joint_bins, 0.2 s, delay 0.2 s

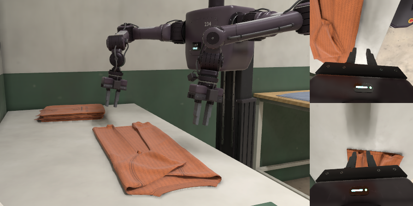R joints 93 59 -105 113 -73 -12 63, 460 -257 108, 17 -3 -98, -97 17 -18, 30. L joints 93 71 -105 127 -72 -13 44, 395 261 113, 17 -3 -98, -97 17 -18, 30. Torso joints 744. Base. Camera 1099 963 341, -58 -80 -16, -81 59 0

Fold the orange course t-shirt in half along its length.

128 128 128 128 128 128 128 69 128 128 128 128 128 128 128 69 128 125 85 145
